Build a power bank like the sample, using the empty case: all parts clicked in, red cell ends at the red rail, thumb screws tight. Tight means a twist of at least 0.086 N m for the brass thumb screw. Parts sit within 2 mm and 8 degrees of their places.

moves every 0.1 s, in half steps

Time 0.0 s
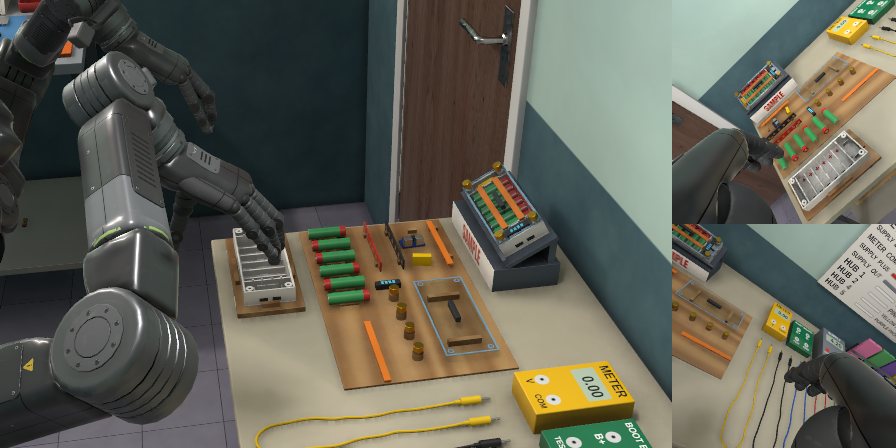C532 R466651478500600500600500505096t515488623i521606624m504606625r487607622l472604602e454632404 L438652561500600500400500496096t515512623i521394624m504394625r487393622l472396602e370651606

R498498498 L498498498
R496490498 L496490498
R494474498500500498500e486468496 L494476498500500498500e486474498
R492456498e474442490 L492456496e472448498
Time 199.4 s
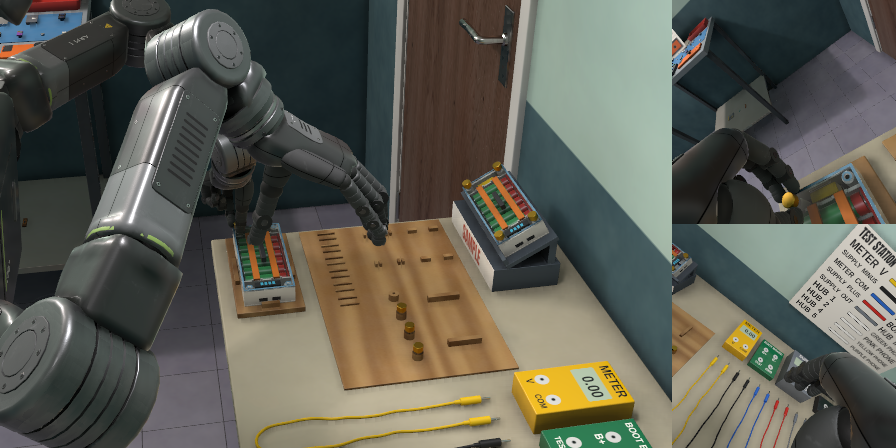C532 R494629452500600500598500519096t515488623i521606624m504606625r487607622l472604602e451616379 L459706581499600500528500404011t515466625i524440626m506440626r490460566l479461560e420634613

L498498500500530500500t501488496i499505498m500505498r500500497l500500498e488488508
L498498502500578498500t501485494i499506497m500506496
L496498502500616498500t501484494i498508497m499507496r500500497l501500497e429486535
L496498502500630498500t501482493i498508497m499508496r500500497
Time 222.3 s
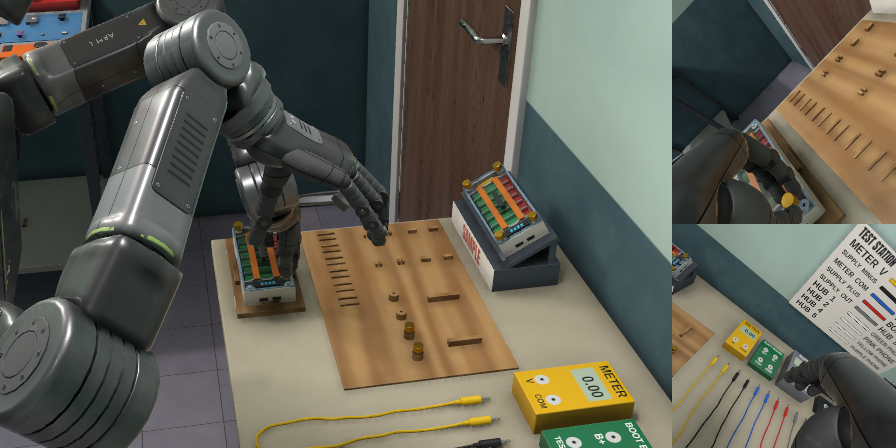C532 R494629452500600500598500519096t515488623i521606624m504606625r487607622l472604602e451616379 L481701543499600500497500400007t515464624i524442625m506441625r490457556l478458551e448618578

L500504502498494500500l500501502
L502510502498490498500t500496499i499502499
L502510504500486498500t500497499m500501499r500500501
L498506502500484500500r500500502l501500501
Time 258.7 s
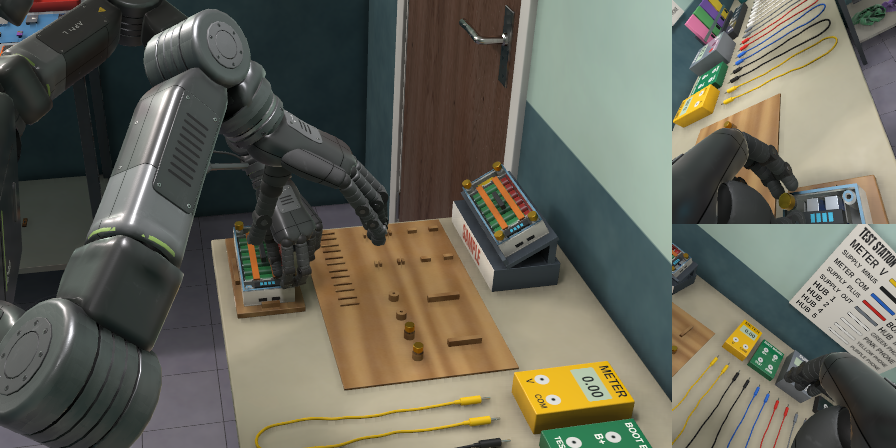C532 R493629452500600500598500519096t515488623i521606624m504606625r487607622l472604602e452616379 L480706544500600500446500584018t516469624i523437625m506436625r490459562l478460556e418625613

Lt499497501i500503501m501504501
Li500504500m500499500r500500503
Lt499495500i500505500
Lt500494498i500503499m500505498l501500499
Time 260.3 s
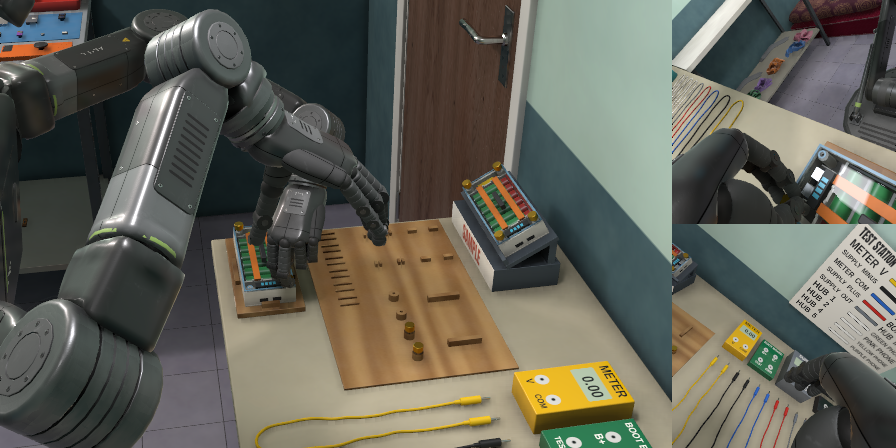C532 R494629452500600500598500519096t515488623i521606624m504606625r487607622l472604602e452616379 L481706544500600500531500595000t521459623i523446624m505442625r490459557l479460552e429639607

Lt491486494i499505498m500510495r499499499l500499499
Lr499498499
Lt490486494i499505498l500499500
hold
Lt494490496i499503499m500507497
Lt497497499i499501500m500502499
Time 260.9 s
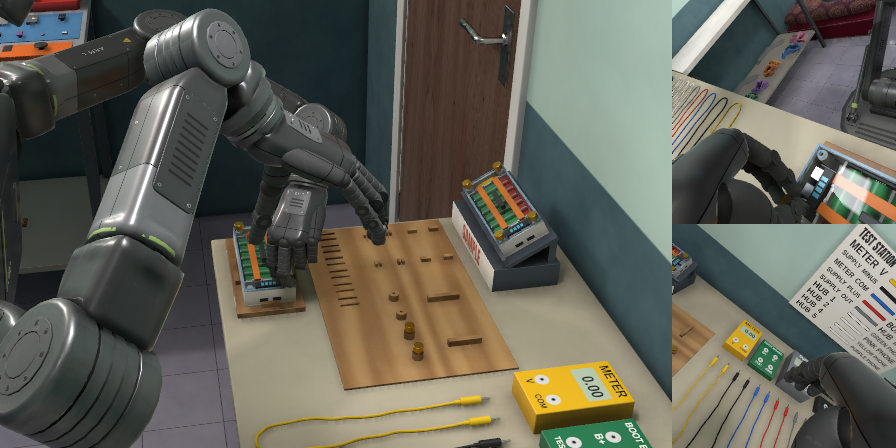C532 R493629452500600500598500519096t515488623i521606624m504606625r487607622l472604602e452616379 L481706544500600500531500595001t521460623i524446624m505442625r490457556l478458551e430639606

Lt500501500i500499500m500499500
Li500499500m500499500
Lt499502500i500498500m500498500
Lt499502500i500497500m500498500
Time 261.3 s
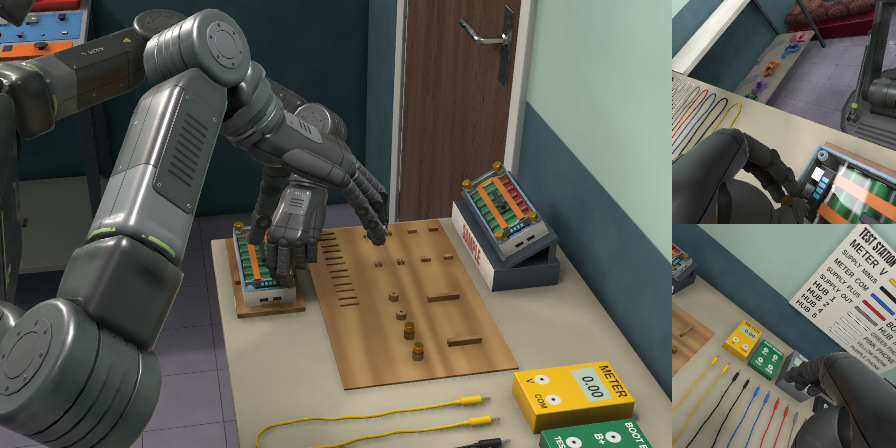C532 R493629452500600500598500519096t515488623i521606624m504606625r487607622l472604602e452616379 L481705544500600500532500595005t522462623i524444624m505440625r490457556l478458551e430639606

Lt498506500i500493500m500494500r500501501l500501501
Lt495509501i500492501m501495500r500502504l501502503
Lt494508501m501498500l501502506
Lm501500500r500501506l500500504
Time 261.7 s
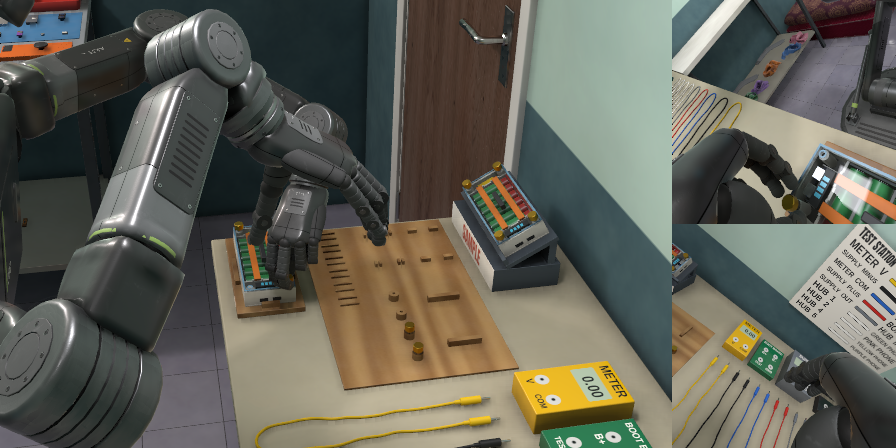C532 R494629452500600500598500519096t515488623i521606624m504606625r487607622l472604602e452616379 L481705544500600500532500595020t518470624i524436625m506435625r490459559l478460554e430639606

L498496500500498500500l500500502
L504484498500494500500t499500500r500499503l500500502
L512470494500484500500r500500502e498480500
L532470484500460500500r500500502e500476498
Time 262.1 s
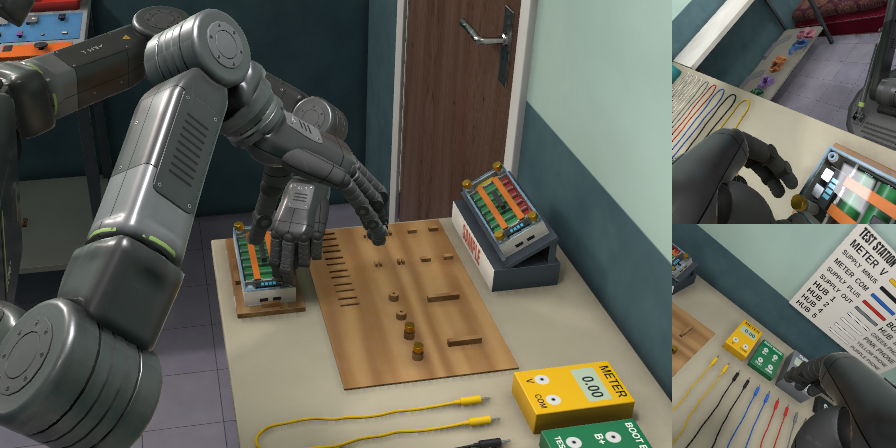C532 R494629452500600500598500519096t515488623i521606624m504606625r487607622l472604602e452616379 L482703543500600500527500596022t516472624i524435625m506435625r490459564l478460558e430638606

L552480473500436500500i500499500l501500501e502478496
L564492467500422500500r500501501e510482490
L571496465500416498500r500501501l501500501e514472484
L571498465500414498500l500501501e518458476
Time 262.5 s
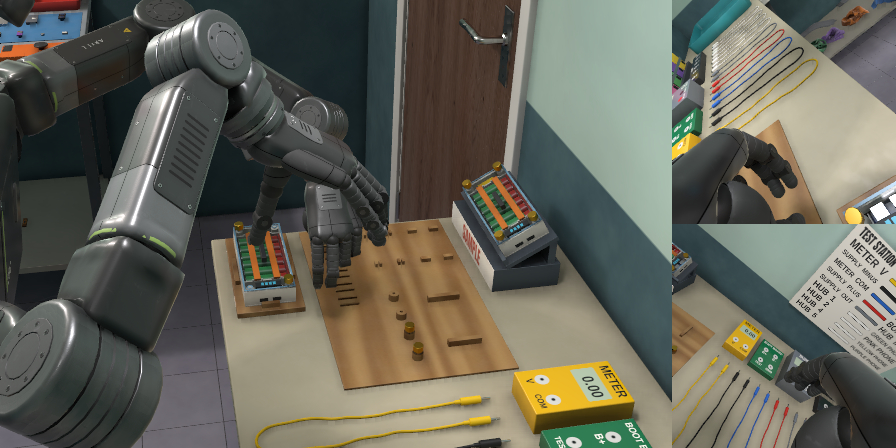C532 R494629452500600500598500519096t515488623i521606624m504606625r487607622l472604602e452616379 L496701537499600500473500596022t516471624i524435625m506435625r490460566l479460559e432633605

L571496465500414498500e527442462
L567496465500418498500e535428444
Re500500500 L564498467500422498500e541412421
L560498469500426498500
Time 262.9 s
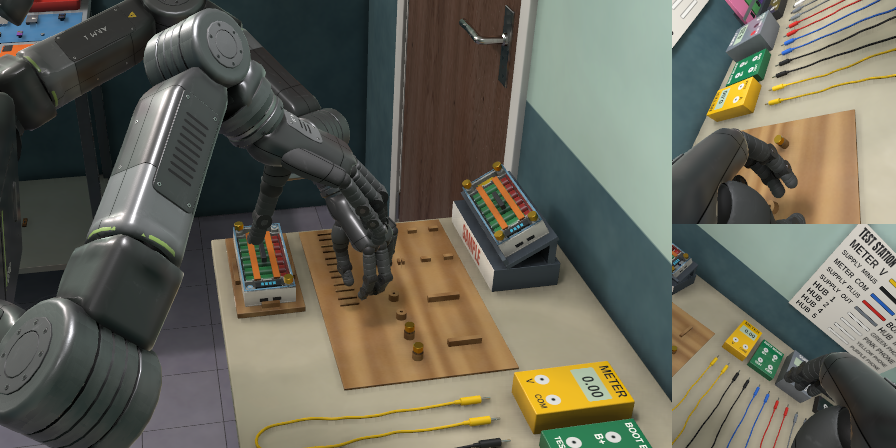C532 R494629452500600500598500519096t515488623i521606624m504606625r487607622l472604602e451616379 L507701531499600500432499573022t516471624i524434625m506435625r490460566l478461559e438620594

L556498471500432498500
L554496475500434498500e536412359
L550500477502438498500e532450378
L548504479502442498500e529490410
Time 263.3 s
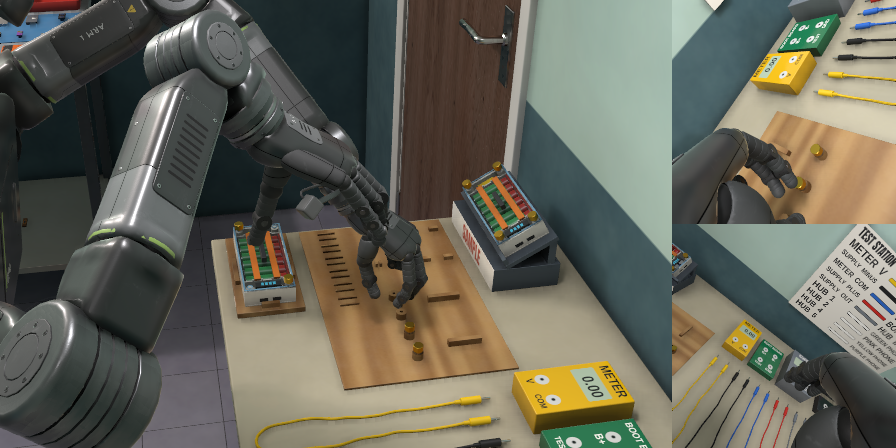C532 R494629452500600500598500519096t515488623i521606624m504606625r487607622l472604602e451616379 L519701524499600500405499533022t516471624i524434625m506435625r490460566l478461559e445605571

L544510481500448498500e529518440
L534524486500460498500e524534468
L520530492500474498500e522538482
L508524496e514528492
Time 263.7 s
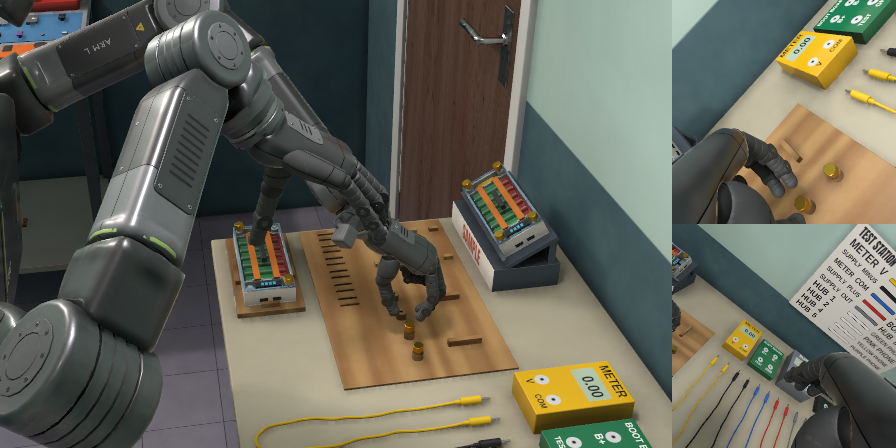C532 R494629452500600500598500519096t515488623i521606624m504606625r487607622l472604602e452616379 L525706522499600500400500509022t516471624i524434625m506435625r490460566l478461559e450610563

L502506498500496498500e506512496
hold
hold
hold
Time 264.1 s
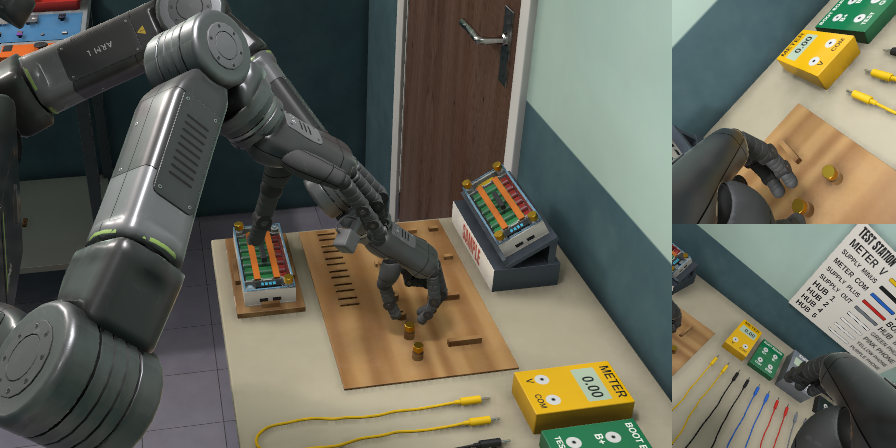C532 R494629452500600500598500519096t515488623i521606624m504606625r487607622l472604602e452616379 L526707521500600500400500508022t516471624i524434625m506435625r490460566l478461559e450611563

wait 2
L498498504
hold
L496498504
hold
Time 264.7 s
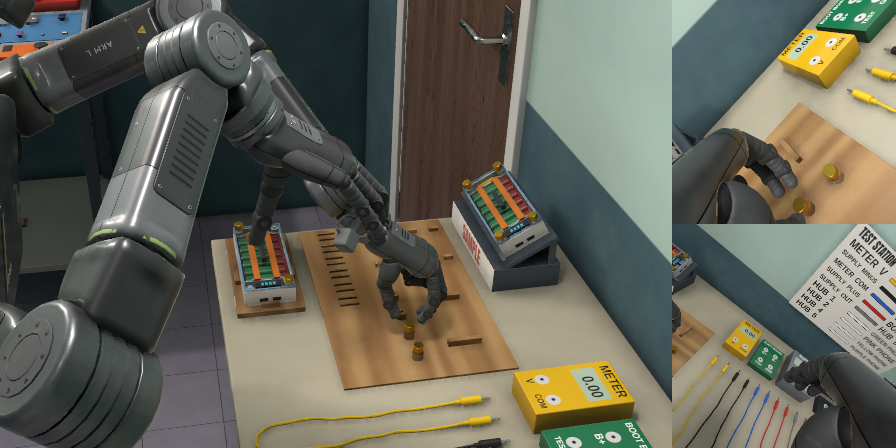C532 R494629452500600500598500519096t515488623i521606624m504606625r487607622l472604602e452616379 L526707522500600500400500508022t516471624i524434625m506435625r490460566l478461559e450611563

hold
L498508500
L500518500502498500500e510526504
L498526500e510532510
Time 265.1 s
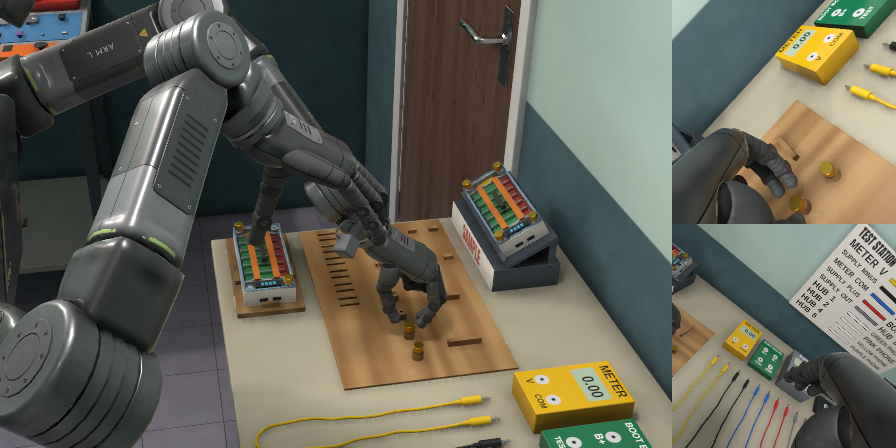C532 R493629452500600500598500519096t515488623i521606624m504606625r487607622l472604602e452616379 L525708522500600500400500508022t516471624i524434625m506435625r490460566l478461559e451613563

L498520502e506528512
L496516502e506524510
L498506502e502516510
L498502502
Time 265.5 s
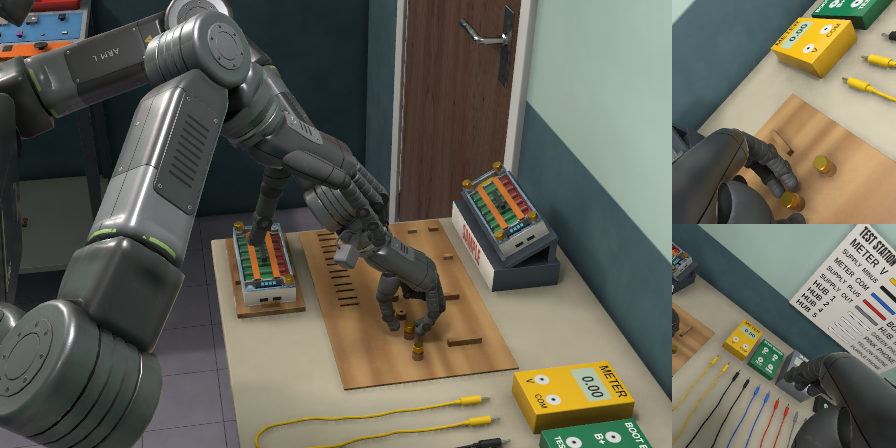C532 R494629452500600500598500519096t515488623i521606624m504606625r487607622l472604602e451616379 L525712522500600501400500507022t516471624i524434625m506435625r490460566l478461559e452618565

hold
hold
hold
hold
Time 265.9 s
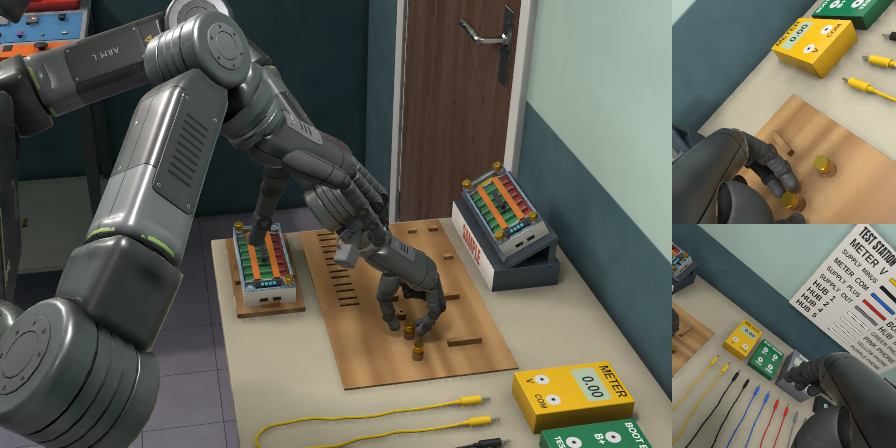C532 R494629452500600500598500519096t515488623i521606624m504606625r487607622l472604602e451616378 L526712522500600501400500507022t516471624i524434625m506435625r490460566l478461559e452618566

hold
hold
L498496500
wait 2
Lt499496500i500504500m500504500
hold
Lt500496500i500505500m500505500
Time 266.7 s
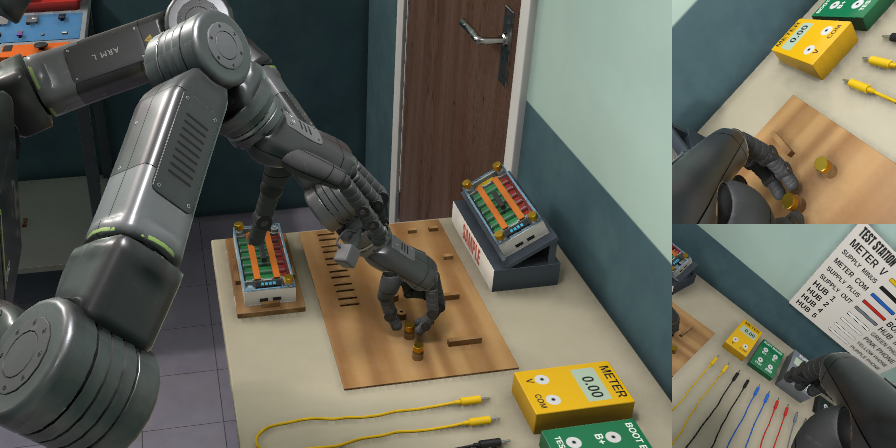C532 R494629452500600500598500519096t515488623i521606624m504606625r487607622l472604602e451615378 L526712522500600501400500507016t515469624i524437625m506438625r490460566l478461559e452618566

Lt500496500i500505500m500504500
Lt500498500i500501500m500501500
Lt502485495i499507498m500507497r500499498l501499498
Lt502480492i498509496m499510495r500500497
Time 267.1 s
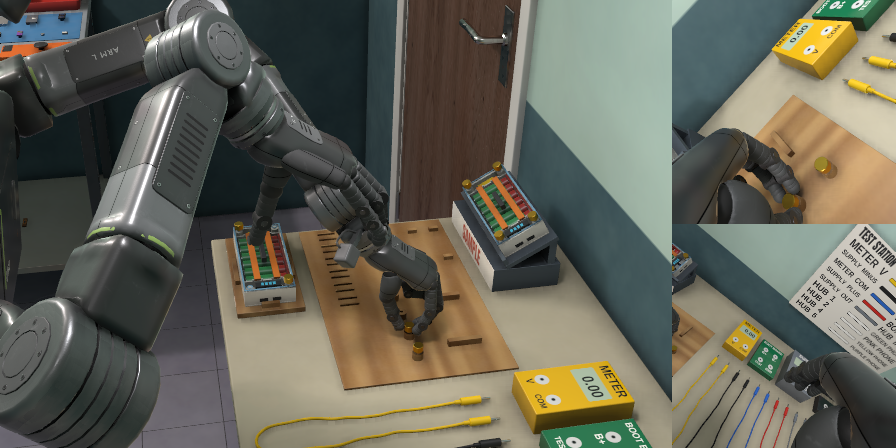C532 R494629452500600500598500519096t515488623i521606624m504606625r487607622l472604602e451615378 L526712522500600501400500507008t515464624i524441625m506441625r490460565l478461559e452618566

Lt501486495i498507497m499508496r500500497l501499497
Lt501485495i498508497m500509496r500500497
Lt502484494i499509497m500509496r500500497l500500498e500508508
Lt502483493r500500497l500500498
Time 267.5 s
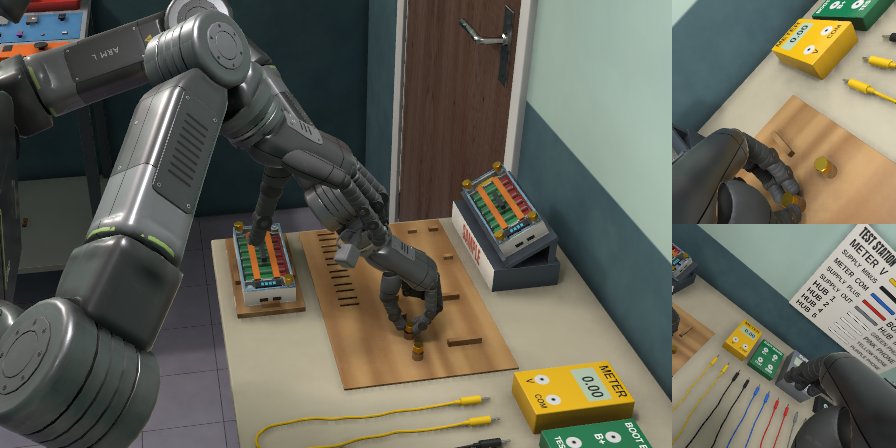C532 R494629452500600500598500519096t515488623i521606624m504606625r487607622l472604602e451616379 L526712522500600501400500507006t515463623i523442625m506442624r490460562l479460556e452618566

L498494500r500500497l500500498e498514518
L498482500t501484494r500499497l500499498e498510518
L498468502e492506528
L488452512500492500500t501485494r500499498l500499498e485498538
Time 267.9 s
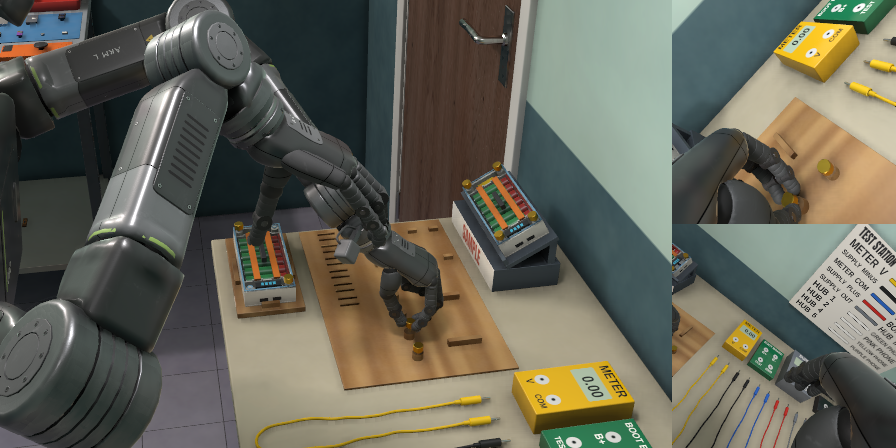C532 R494629452500600500598500519096t515488623i521606624m504606625r487607622l472604602e451616379 L526709522500600501400500507006t515463623i524442625m506442624r490459558l478459553e451620570

L474432530500476500500e475492556
L453438553498454500500e471486558
L437456575500436500500t501484494r500499499l500499499e469478552
L425478587500424500500e469474540
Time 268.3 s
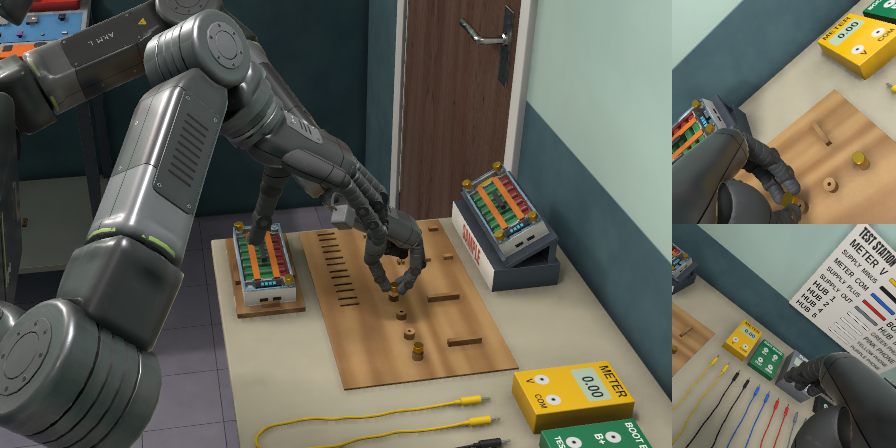C532 R494629452500600500598500519096t515488623i521606624m504606625r487607622l472604602e451616379 L520699528500600500401500487006t515463623i524442625m506442624r490459557l478459552e446617580

L419494593500418502500t502482493i497511496m500511495r500499499e474478532
L419498593500416502500e476482528
L419498595502416502500e475496536
L419498595502416500500t501483494i498510497m499510496r499499500e475516546
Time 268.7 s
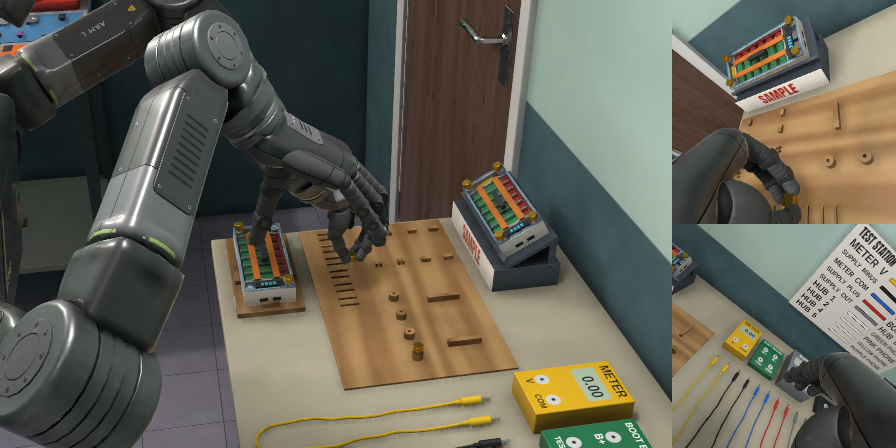C532 R494629452500600500598500519096t515488623i521606624m504606625r487607622l472604602e452616379 L503698548500600500426500433006t515463623i523442625m507442624r490458556l478458551e441614587

L417500597502416500500e473516546
L419500595500416502500t501484494i499509496m499509496e471506540
L419500595500416502500t501486495i499507497m500507497
L419500595500416502500t501489497i499505498m500505498
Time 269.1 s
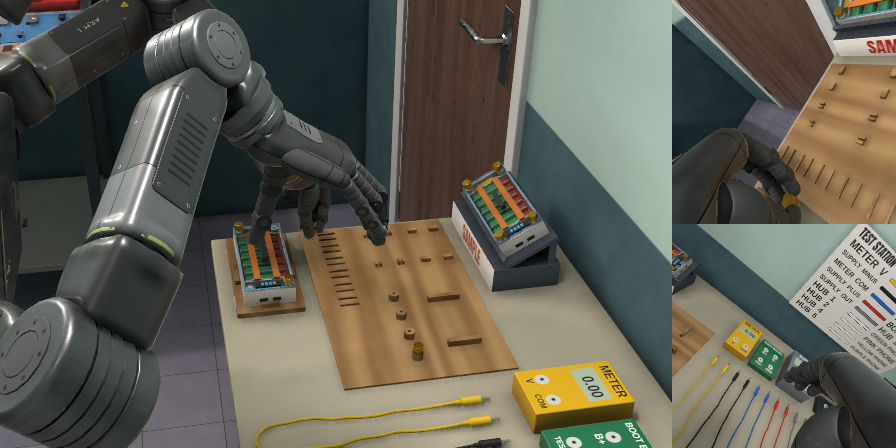C532 R493629452500600500598500519096t515488623i521606624m504606625r487607622l472604602e451616379 L488697566500600500473500404006t515463623i524443625m506442625r489457556l478458551e435616596

L419502593502418502500t501490497
L429508581502428502500t501490497e465512538
L447518559502448502500t501491497i499504499m500505498e478514526
L469520536500468502500t501492498m500504498e488508514
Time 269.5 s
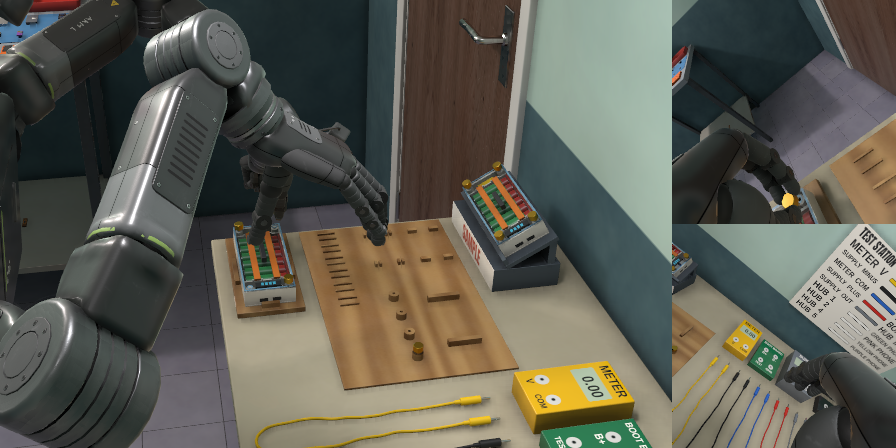C532 R493629452500600500598500519096t515488623i521606624m504606625r487607622l472604602e451616379 L475699582500600500519500402007t515464624i524442625m506442625r489457556l478458551e428618604

L486512514t500493498e496506506
Lt500494498
Lt500494498i499503499m500503499
Lt500495498l501501500
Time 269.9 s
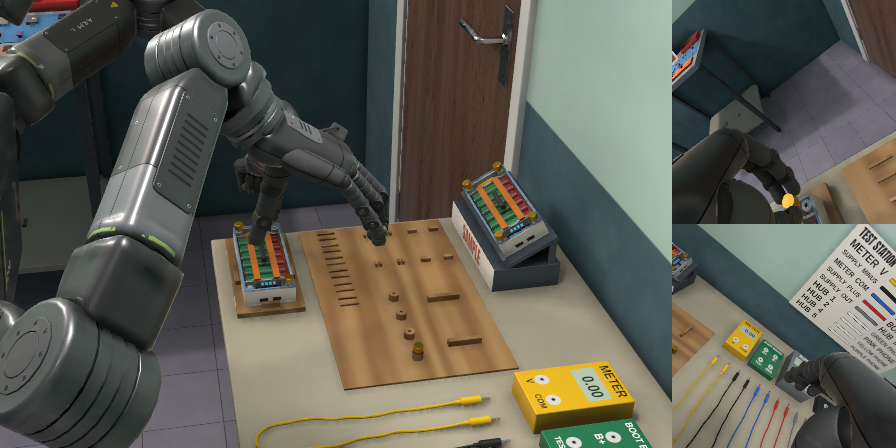C532 R494629452500600500598500519096t515488623i521606624m504606625r487607622l472604602e451616379 L473701584500600500525500403007t515465624i524442625m506442625r489457556l478458551e427619605

Lt500494498
Lt501493498m500504498
Lt501490497i499504498m500505497
L500500500t501489497i499505498
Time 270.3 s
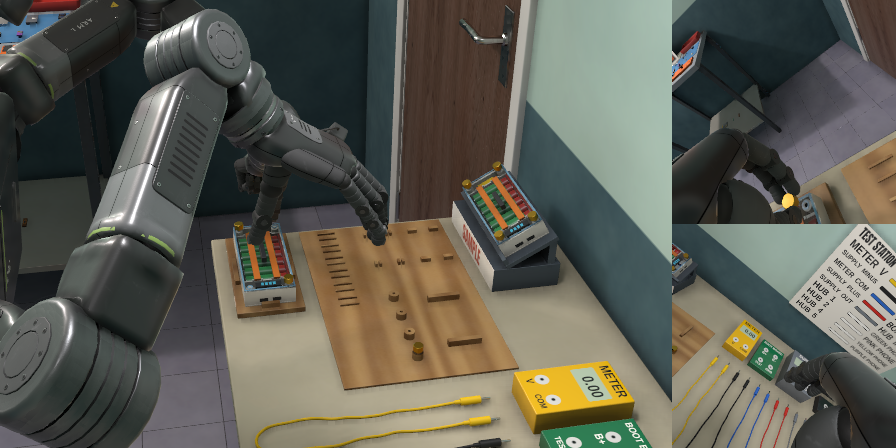C532 R493629452500600500598500519096t515488623i521606624m504606625r487607622l472604602e451616379 L473701584499600500525500403007t515464624i524442625m506442625r489457556l478459551e427619605

Lt501488496m499506498
Lt502486495i499507498m499507497
hold
hold
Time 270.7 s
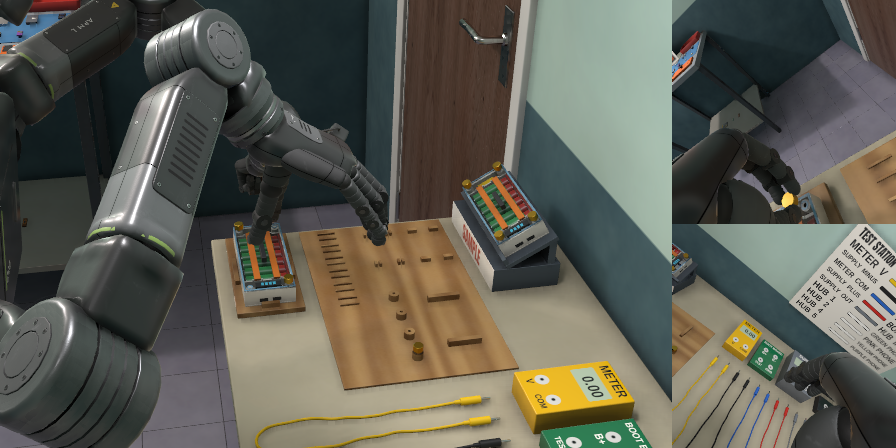C532 R494629452500600500598500519096t515488623i521606624m504606625r487607622l472604602e451616379 L474701584499600500525500403006t515463623i524442625m506442625r489457556l478459551e427619605

L500502500500494498500t501488496
L502508500500488498500t501489496i498506497m500506497
L502510500500484498500t501490497i498506498
L500508500500484500500m500505498
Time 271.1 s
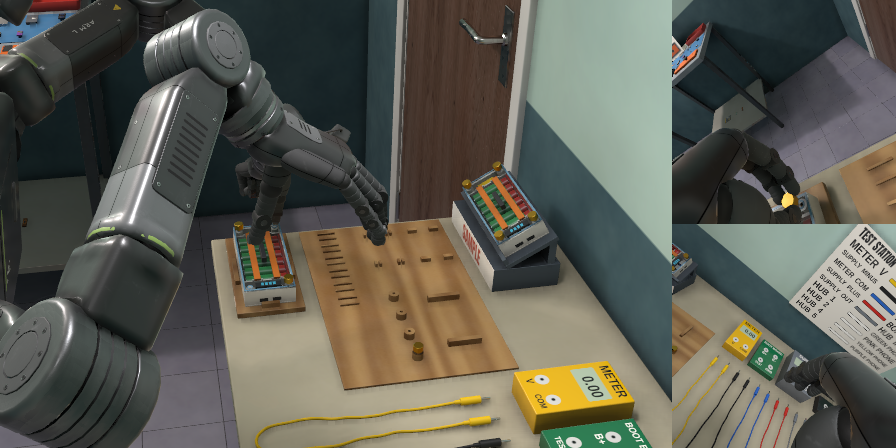C532 R493629452500600500598500519096t515488623i521606624m504606625r487607622l472604602e451616379 L474703584500600500531500405006t515464624i523442625m506442625r489457556l478459551e429620604

L498504500500484500500t501487496i499507498m500506498
L498504500500486500500
L498502502500490498500t501488496i499506497
L498502502500492500500t501491497i499505498m500505498
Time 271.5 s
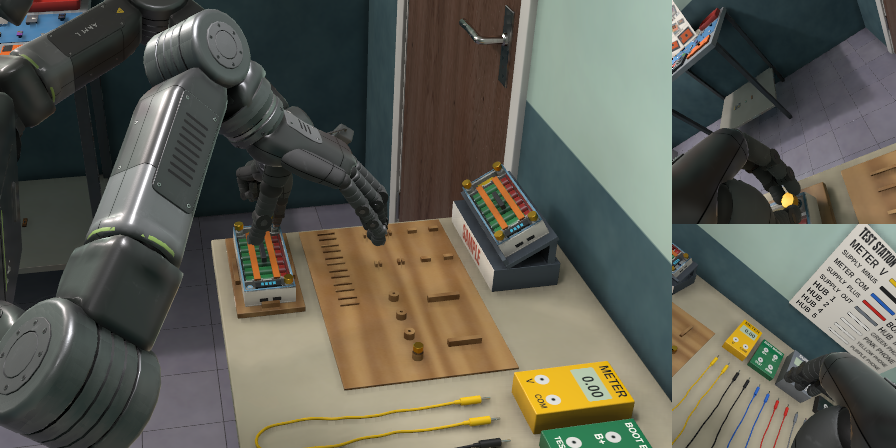C532 R493629452500600500598500519096t515488623i521606624m504606625r487607622l472604602e451616379 L474704584500600500540500408006t515463624i524443625m506442625r489457556l478459551e430622603

L498502500500494500500t501492497i499504498m500504498
Lm500505498
hold
Lt502487496i498507498m500507497
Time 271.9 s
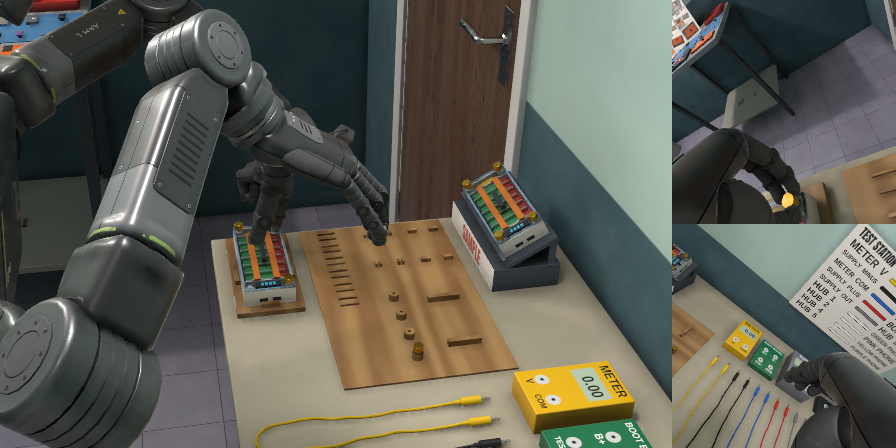C532 R494629452500600500598500519096t515488623i521606624m504606625r487607622l472604602e451616379 L474704584500600500542500409007t515464623i524442624m506442625r489457556l478459551e430622603

Lt502484494i498508497m499508496
Lt502483494i498509497m499509496
L498498502t502485494
L498498502500498500500i498508497m500508496
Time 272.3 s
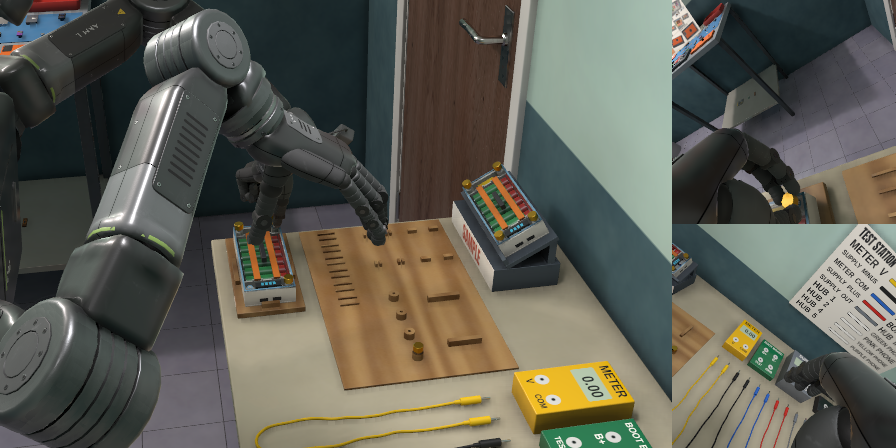C532 R493629452500600500598500519096t515488623i521606624m504606625r487607622l472604602e451616379 L474704584500600500542500409006t515463623i524443625m506443625r489457556l478459551e430622603

L498500502500494500500t501486495
L500502500500492500500
L500502500500490500500
L498502500500490500500
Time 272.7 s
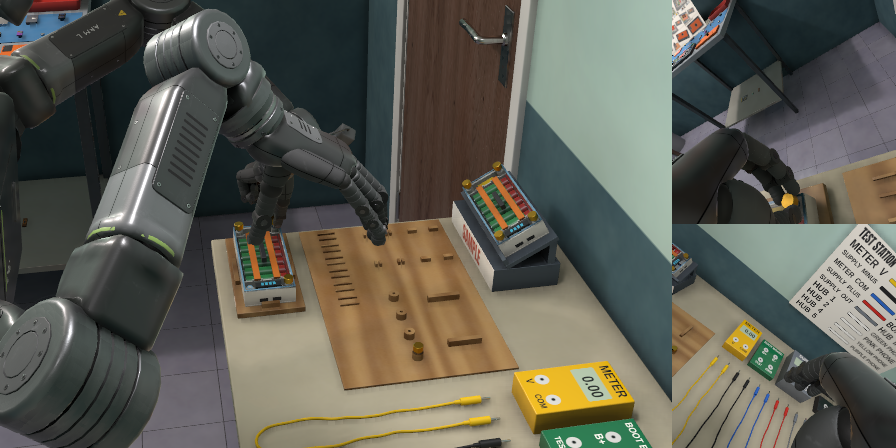C532 R493629452500600500598500519096t515488623i521606624m504606625r487607622l472604602e451616379 L474705584500600500546500411006t515464623i523443625m506443624r489457556l478459551e431623603

L498502500500490500500
L498502500500492498500
Lm500506497
hold
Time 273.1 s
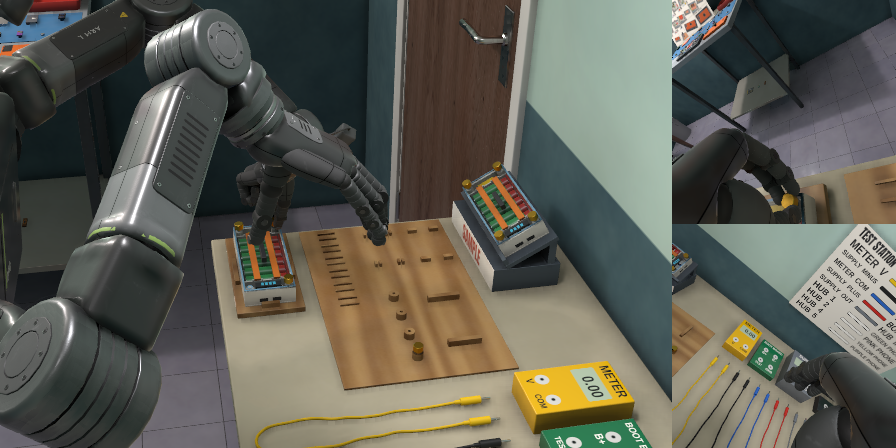C532 R494629452500600500598500519096t515488623i521606624m504606625r487607622l472604602e451616379 L474705584501600500551500414006t515464623i523443625m506443624r489457556l478459551e431623603

hold
L498498500500550502500e486488510
L498498500498598502500
Re502500502 L498498498498628502500e435514555
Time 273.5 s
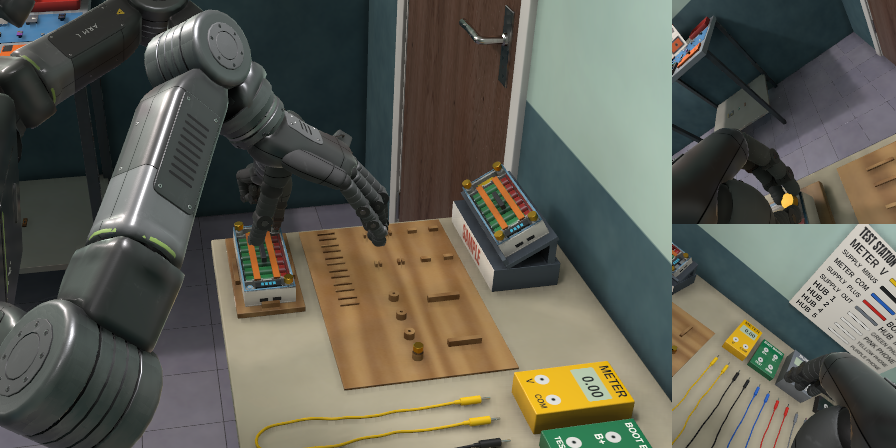C532 R494629452500600500598500519096t515488623i521606624m504606625r487607622l472604602e452616379 L474705584500600500523500403006t515464623i523443625m506443624r489457556l478459551e428622605

L496498498500630500500t502484494m500508497e413534571
L496498500500634498500e391542574
L496498498500632498500e371548574
L498498500500630498500
